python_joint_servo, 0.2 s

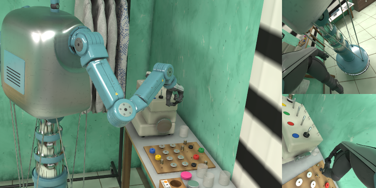R joints -2 43 15 123 40 -80 13, 411 -400 974, 1 -1 -100, 100 -2 1, 7, tips 18 31 106, 18 62 108, 6 45 63. L joints -40 21 14 132 56 -91 -90, 127 261 828, -1 9 -100, 8 99 9, 96, tips 15 12 123, 21 -106 124, 4 -106 125. Torso joints 380. Base. Camera -889 -1500 1752, 64 65 -40, 73 -68 6
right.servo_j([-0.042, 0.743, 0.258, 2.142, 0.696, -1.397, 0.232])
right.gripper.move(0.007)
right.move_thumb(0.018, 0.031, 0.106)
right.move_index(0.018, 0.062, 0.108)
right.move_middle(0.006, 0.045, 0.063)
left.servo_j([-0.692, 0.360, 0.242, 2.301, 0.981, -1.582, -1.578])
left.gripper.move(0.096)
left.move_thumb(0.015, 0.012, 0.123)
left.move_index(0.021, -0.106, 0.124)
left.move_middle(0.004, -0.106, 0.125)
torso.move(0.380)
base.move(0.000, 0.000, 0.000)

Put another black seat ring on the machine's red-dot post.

right.servo_j([0.109, 0.772, 0.152, 2.216, 0.724, -1.534, 0.314])
right.gripper.move(0.000)
right.move_thumb(0.018, 0.036, 0.103)
right.move_index(0.019, 0.055, 0.104)
right.move_middle(0.006, 0.044, 0.064)
left.servo_j([-0.691, 0.360, 0.242, 2.301, 0.982, -1.582, -1.578])
